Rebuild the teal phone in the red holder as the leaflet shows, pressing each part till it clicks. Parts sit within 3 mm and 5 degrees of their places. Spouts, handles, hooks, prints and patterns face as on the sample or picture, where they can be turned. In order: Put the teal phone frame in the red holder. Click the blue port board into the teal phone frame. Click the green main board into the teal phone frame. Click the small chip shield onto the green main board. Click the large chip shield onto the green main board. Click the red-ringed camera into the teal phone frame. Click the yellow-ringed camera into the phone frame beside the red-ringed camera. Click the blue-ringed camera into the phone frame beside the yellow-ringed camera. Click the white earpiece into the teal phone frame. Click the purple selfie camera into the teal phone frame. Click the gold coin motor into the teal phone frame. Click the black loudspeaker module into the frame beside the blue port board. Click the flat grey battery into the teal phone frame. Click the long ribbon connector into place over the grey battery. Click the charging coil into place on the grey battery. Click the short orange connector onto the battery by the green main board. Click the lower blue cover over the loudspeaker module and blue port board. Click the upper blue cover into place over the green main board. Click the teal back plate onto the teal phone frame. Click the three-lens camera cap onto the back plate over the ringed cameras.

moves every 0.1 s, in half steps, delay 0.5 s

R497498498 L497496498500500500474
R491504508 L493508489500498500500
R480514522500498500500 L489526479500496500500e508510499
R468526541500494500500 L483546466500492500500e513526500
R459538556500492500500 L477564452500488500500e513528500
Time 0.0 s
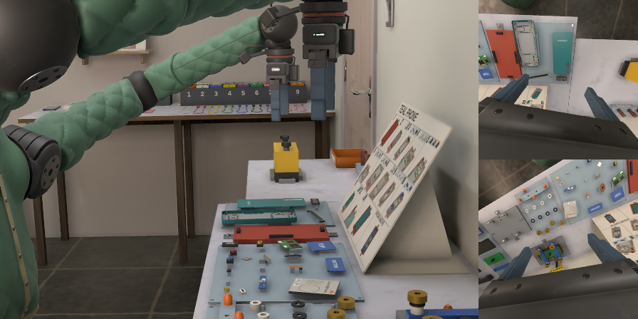C510 R528529511500600500524500597110e440495422 L523551670500600500524500597110e428539742

R452544564500494500500 L475574445500486500500
R446548569501492498500 L471580439500486500500
R445550571501492498500e528508527 L472580438500486500500
R446552572502492501500e530506533 L471582437500486500500
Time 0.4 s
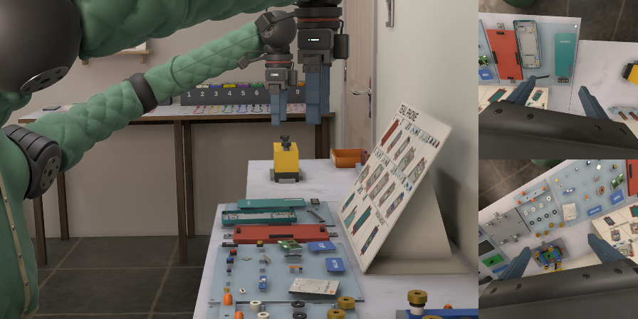C510 R525532515500600500523500597110e441495422 L522555667500600500522500598084e429540742

R446550572502492501500e533508536 L473580441498486499500
R447550571500492500500e535510537 L475574445498488499500
R446548572500492500500e537510544 L477562452500490500500
R449548569502492501500e536512545 L485540468500492500500e519500492
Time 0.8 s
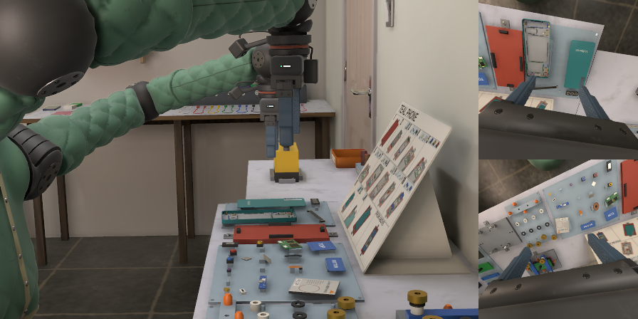C510 R515542530500600500517500599110e444496425 L517573655500600500512500599084e430546742

R449546569502492501500 L490520480e512504497
R448544566500492500500 Le510504497
R459536552501494498500
R472526536
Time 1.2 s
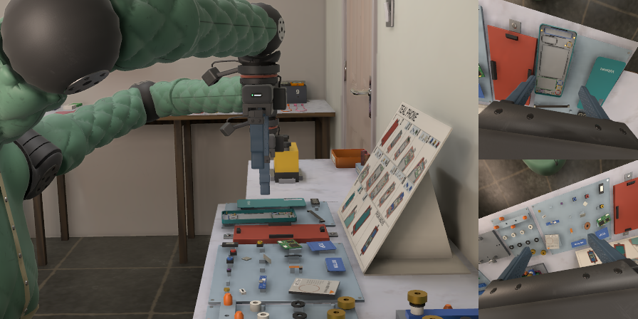C510 R504554546500600499511501599110e449496431 L511590643500600500502500600084e433545741

R484512518
R492502507500498500500
hold
hold
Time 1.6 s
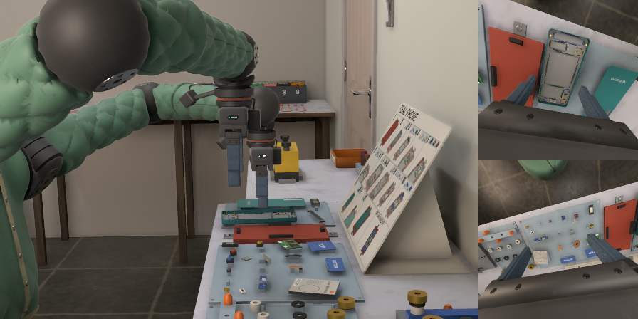C510 R494565561500600499505501600110e455497441 L510595639500600500499500600084e435546740

hold
hold
R497496498
R495494496 L497494498
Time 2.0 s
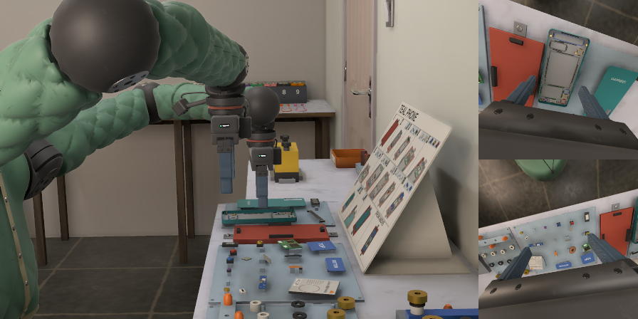C510 R492568565500600500504500600110e458497444 L510595639500600500499500600084e435546740

L494494498
hold
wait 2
L496508499
L493520499
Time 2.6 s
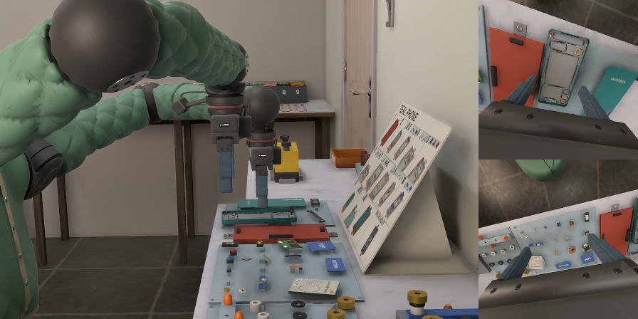C510 R491567565500600500504500600110e457497444 L510595639500600500499500600084e435546740

L492526501
L492526501e499520504
L493520499e504522501
L496514499e506514499
Le506508499
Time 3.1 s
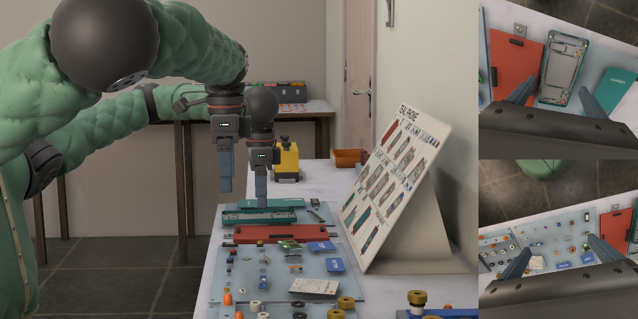C510 R491567565500600500504500600110e457497444 L509596639500600500499500600084e435547740

L498500499
L498498499
hold
L497496498498500499491
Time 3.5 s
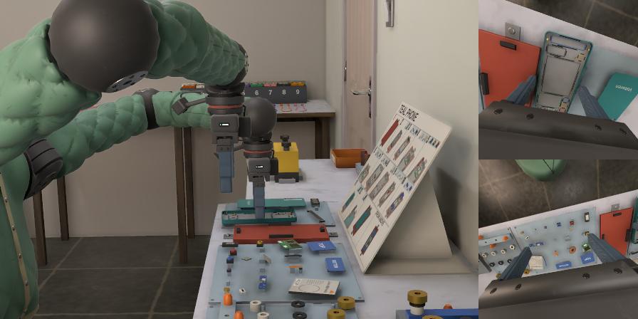C510 R491567565500600500504500600110e457497444 L508602640500600500499500600084e434551741

hold
hold
L498496499
hold
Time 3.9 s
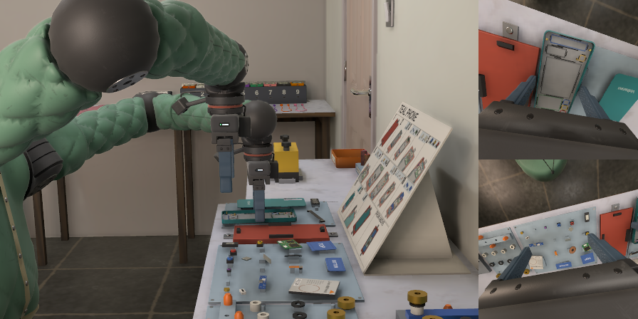C510 R491567565500600500504500600110e457497444 L508603640500600500499500600084e434552741

hold
R502514491500500500460 L498490499
R508534481500502500460 L499482494
R517550465502502501460 L508478473
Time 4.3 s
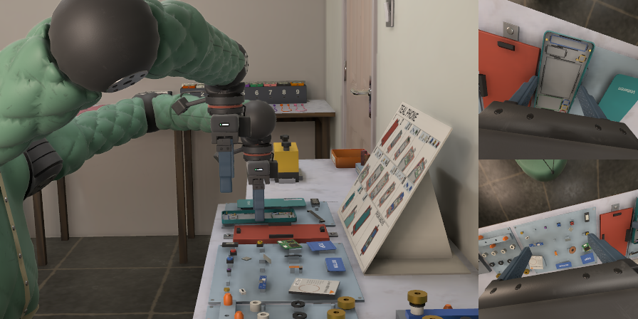C510 R491567565500600500504500600110e457497444 L508603640500600499499501600077e434553741

R527554450500502500460e506540467 L518478451503502500500
R537542430500502500460e495534458 L528484431503504500500
R542524424501502498460e488532453 L530490422500504500500
R541530425501502498472e492536455 L528496425500504500500
R535546436500502500500 L525500436500504500500
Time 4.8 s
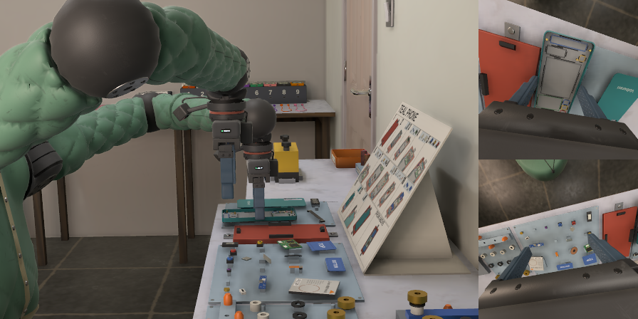C510 R492571563500600500505500600104e458500443 L508601639500600499499501600077e434552741

R525560451 L518504454498504499500
R519566466 L511504470
R510548480498502499500 L503498487
R505530486e509518502
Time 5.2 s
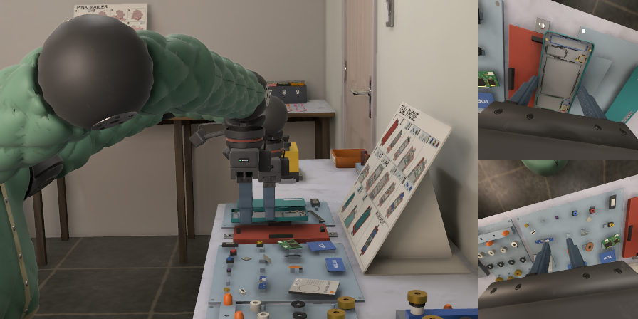C510 R500581549500600500506500600023e456507432 L514599626500600500501500600077e448541733

R501512493
L498496499
hold
hold
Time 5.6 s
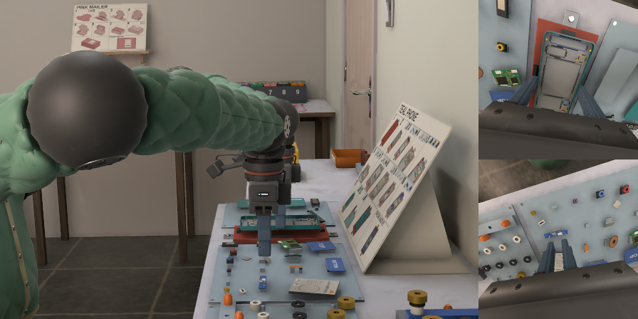C510 R507594538499600500507500600015e456516425 L518600615500600500504500600077e458535725

R491514498 L498500499e508496493
R484528501 L497506498e509494492
R489526501 L497510498
R494514501501500498500 L498510499
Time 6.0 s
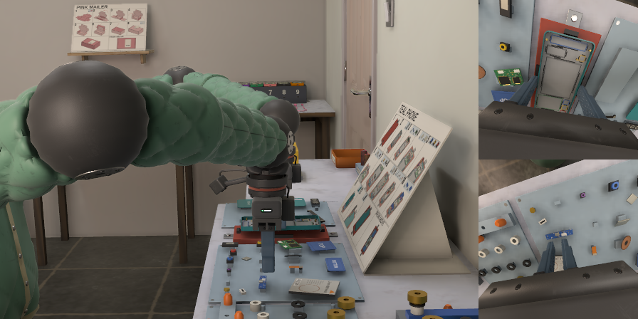C510 R508598537500600500508500600015e456517424 L519600615500600500504500600077e458535725

R498504499 L497506500
R498500499
hold
R498498499500500500494 L498498499500500500503
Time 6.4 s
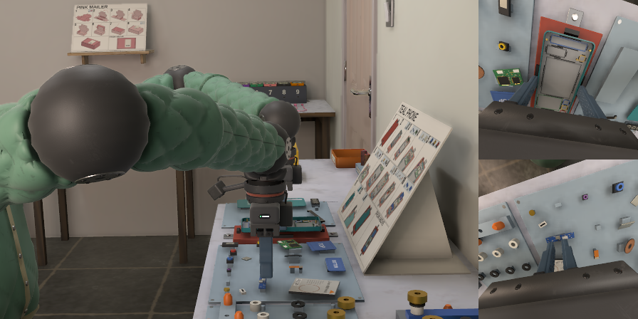C510 R506601537500600500508500600015e456518424 L519601614500600500504500600077e459534725

hold
hold
hold
hold
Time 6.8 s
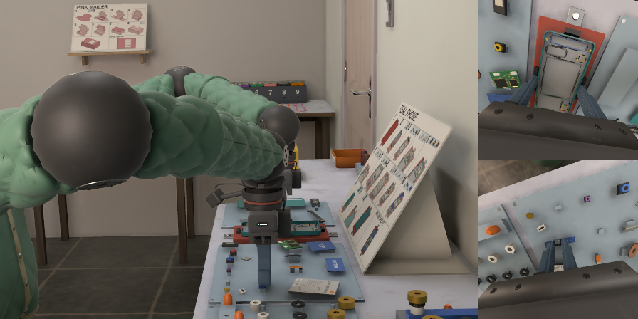C510 R506604537500600500508500600015e457520424 L519603615500600500504500600077e459535725

hold
R497490498 L498484499
R496484505 L499470502500502500500
R495478529 L503464515500512500500
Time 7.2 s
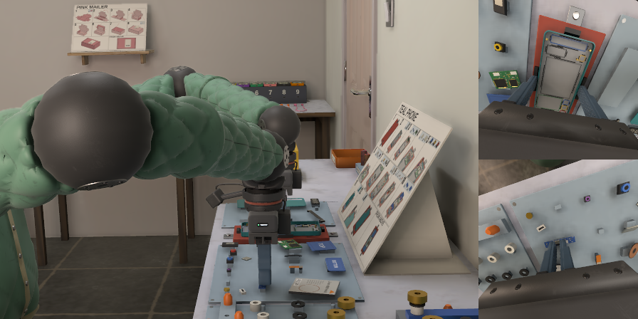C510 R506604537500600500508500600008e457520424 L519603615500600500504500600080e459535725

R492478559 L509470530500522500460
R492480585e542490573 L515476542500530500460
R492486595500498500500e543488584 L519480548500534500460
R491490599 L519484550498536499469
R488492600 L517488549498536499500
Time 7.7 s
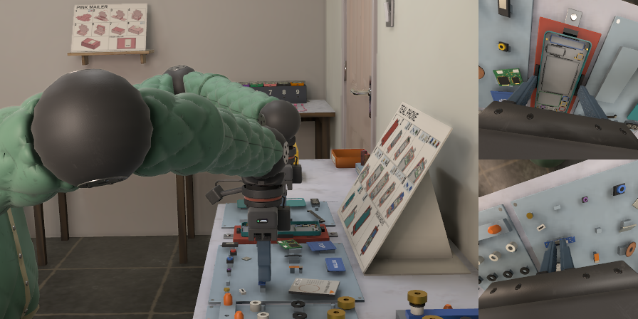C510 R506602538500600500508500600008e456519424 L519599615500600500506500600080e458535725

R488494600501498498500 L516490548500536500500e482512514
R489496598 L517492546500536500500e483508512
R491496599 L519492548500536497500
R490498601502498501500e531508600 L519494550500536497500
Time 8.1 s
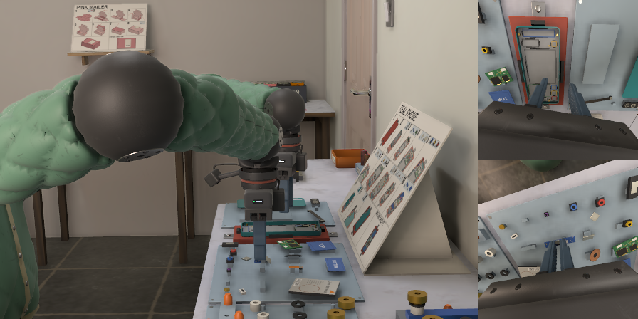C510 R505599557500600500507500600008e464515438 L523595625500600499529501596040e453537729

R488500600 L517496549500536500500
R489498598 L519496550500536500500
R491500592 L517496549500536497500
R492502582501498498500 L517496549500536497500
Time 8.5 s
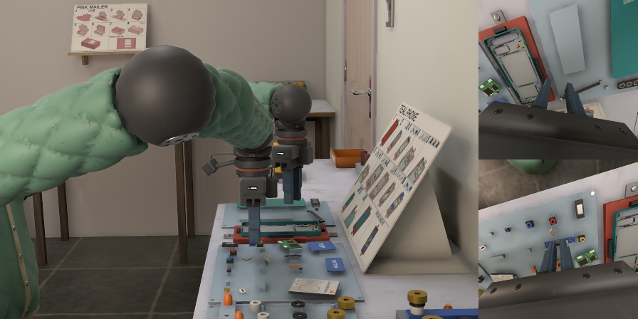C510 R503598579500600500506500600008e472515457 L528594636500600498554502584028e447541733

R490504561e511512570 L519496548500536497500
R493504538 L519496548498536499500
R498500516 L516496548498536499500
L517496549501536498500
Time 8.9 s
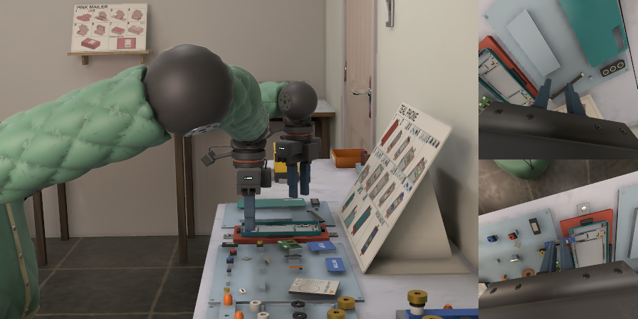C510 R502598602500600500505500600008e477515478 L532594647500600497575502566028e443546737

L517494546501532498500
L515494542500530497500
L509496530500524497500
L505496519501514498500
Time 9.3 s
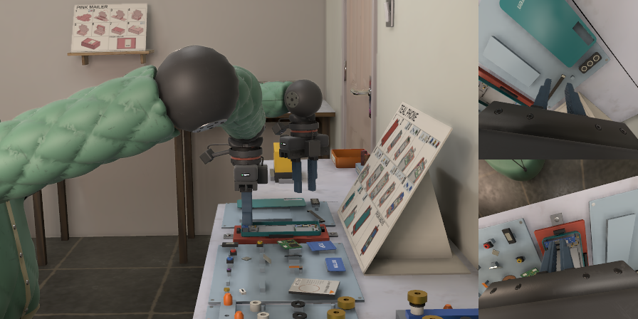C510 R501600614500600500505500600008e479516491 L537594659500600495590502543028e439549739

L502496507500506500500
L500496500500502500500
hold
hold
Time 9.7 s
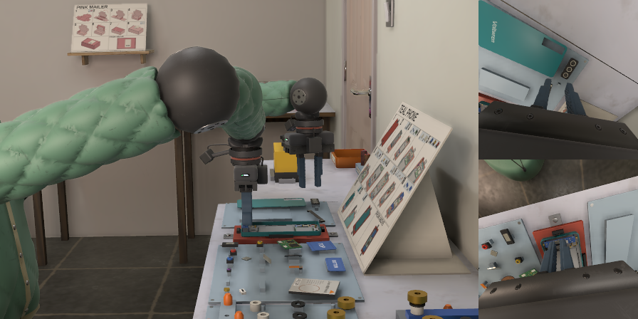C510 R501600614500600500505499600008e479516492 L541593669501600495598500520028e436552740

R498502499
R498506499
R498510499500498500500
R498512499
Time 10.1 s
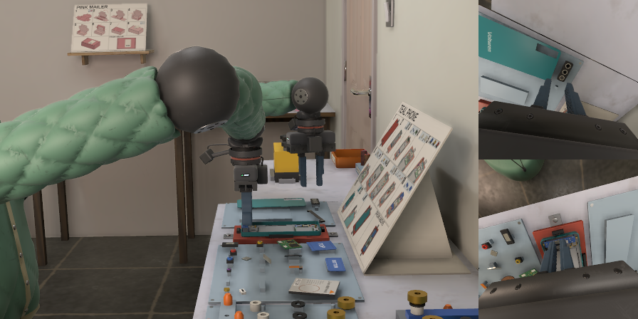C510 R501600614500600501505499600008e479516492 L542593671501600495599500515028e436552741

R497512498
R497510498
R497512498
R498518499
R498520499
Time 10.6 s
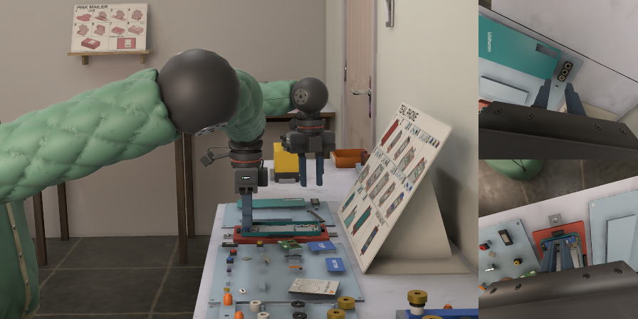C510 R501602614500600500504500600008e480517492 L542593671501600495599500515028e436552741

hold
hold
hold
R498512499
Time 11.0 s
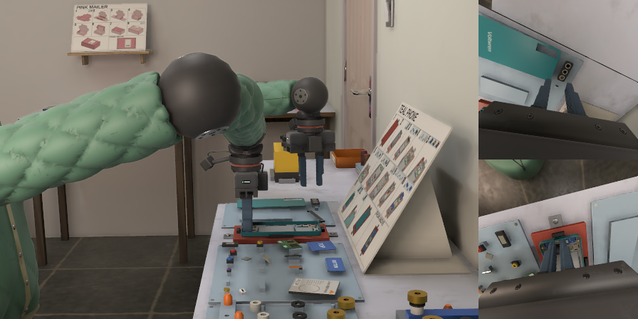C510 R501603614500600501504499600009e480518492 L542593670501600495599500515028e436552741

R498504499
R498500499
R498498499500500500503
hold
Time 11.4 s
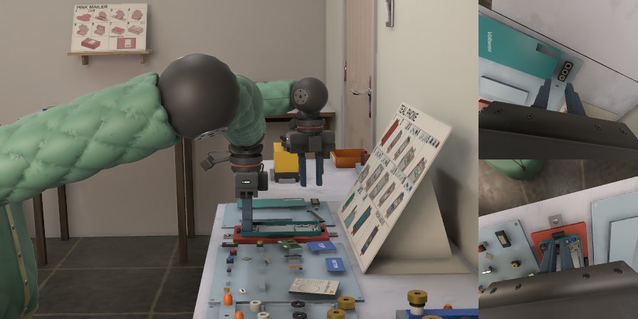C510 R501603614500600501504499600009e480519492 L542593670501600495599500515028e436552741

hold
hold
hold
hold
hold
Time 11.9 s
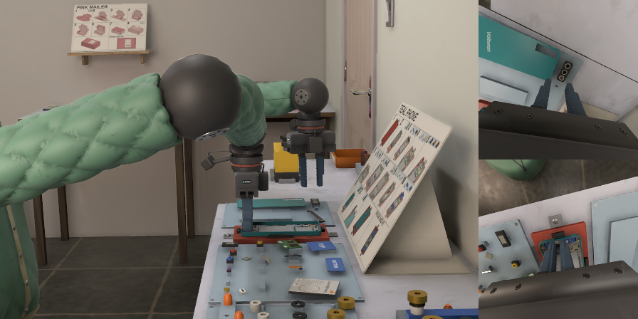C510 R501603614499600500504500600009e480519492 L542594671501600495599500515028e436552741

R497486498
R497476498501502498500
R505476491501512498500
R512480481500524500531
R517484475500532500500e495488496
R518488474500536500500
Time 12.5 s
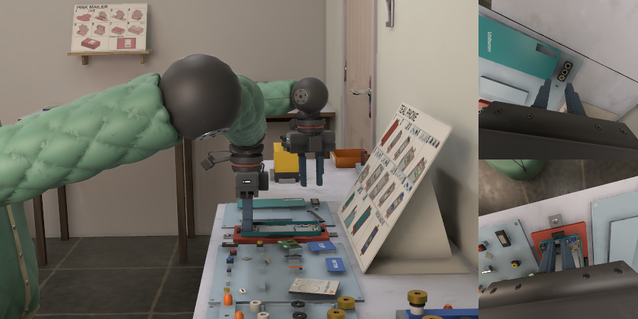C510 R501603614499600500504500600012e480519492 L542593670501600495599500515028e436552741

R518488474500538500500
R519492472500536500500
R518494471500536500500
R518494471500536500500
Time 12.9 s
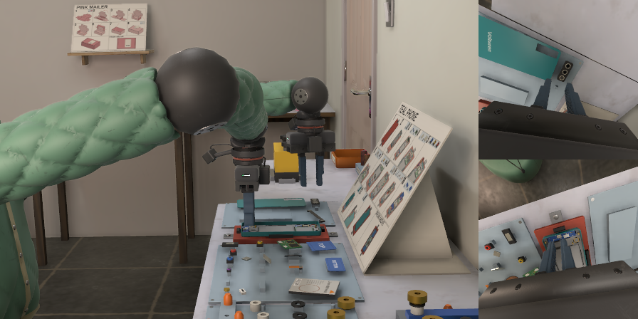C510 R503599612500600501513499599012e479516490 L542593670501600495599500515028e436552741

R519494472500536500500
R518496474500536500500
R518498474498536499500e497494500
R519498472498538499500e496492499
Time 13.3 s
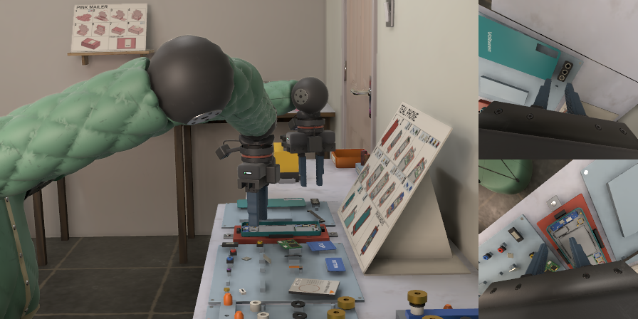C510 R507598606500600500540500592043e477512486 L542593670501600495599500515028e436552741

R519496472500538500500e498496496 Le505490496
R519498472500536500500
R519500472500536500500
R518502471500536500500
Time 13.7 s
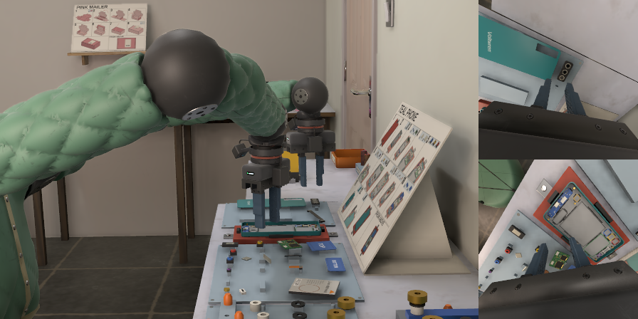C510 R511597600500600501563500577043e476510482 L542593670501600495599500515028e436552741

R515502474500534500500
R516500477501532498500
R512500481501524498500
R507500488500514500500
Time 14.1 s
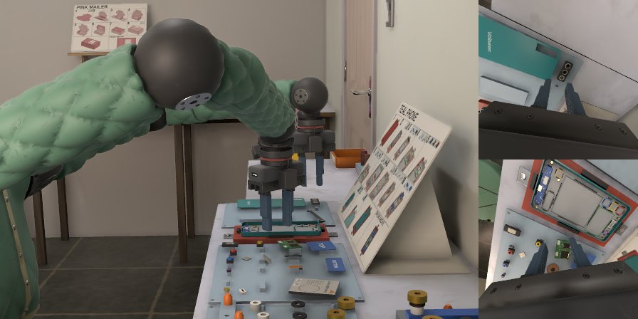C510 R516597595500600500583500556043e474507480 L542593670501600495599500515028e435551741

R502498494500508500500
hold
hold
hold
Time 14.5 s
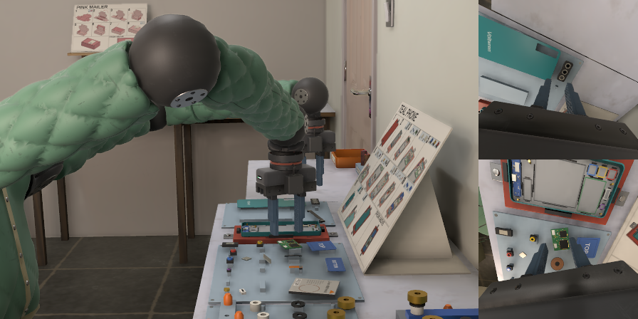C510 R520598589500600500595500533043e473505477 L542593670501600495599500515028e435551741

R495514506e510514523
R493528512
R494526511
R498516503
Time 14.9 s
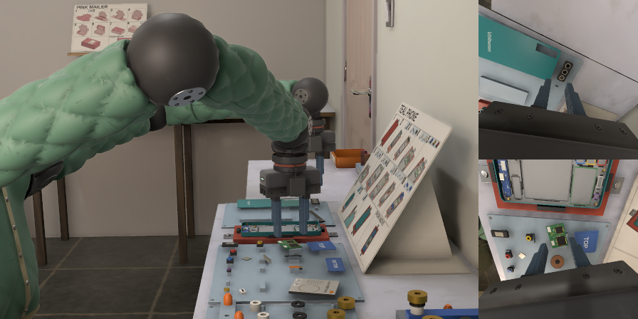C510 R522599587500600500597500525043e473505476 L542593670501600495599500515028e435551741

hold
hold
R497498498500500500490
hold
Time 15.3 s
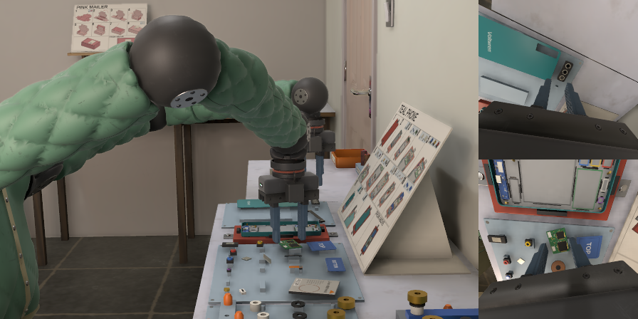C510 R521603589500600500597500526043e473506478 L542593671501600495599500515028e435551741

hold
hold
hold
hold
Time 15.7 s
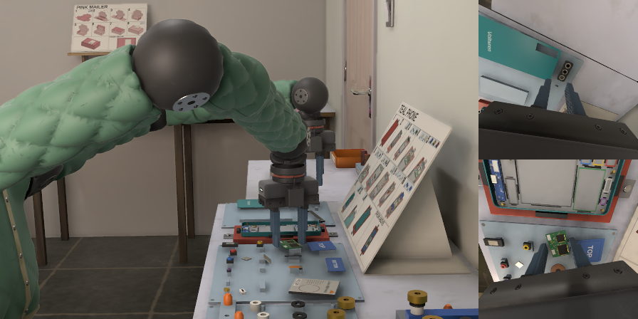C510 R521604589500600500597500526043e474507479 L542593670501600495599500515028e435551741

R497492500
R499484504
R507478521500508500500
R516478541500516500500
R524482557500522500500
R527490567500526500500
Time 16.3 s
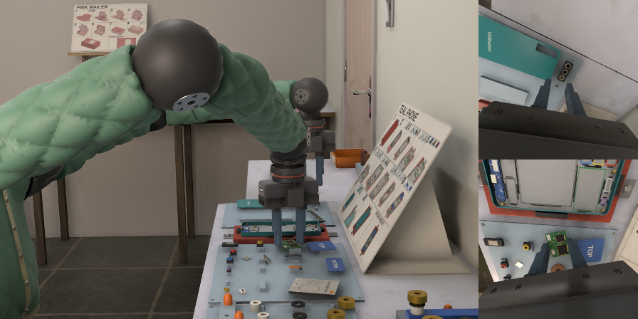C510 R521604589500600500597500526035e474507479 L542593670501600495599500515028e435551741

R526494564500526497500e510514584
R523498556500522497500e508516577
R515498539501516498500e509520557
R508498522500510500500
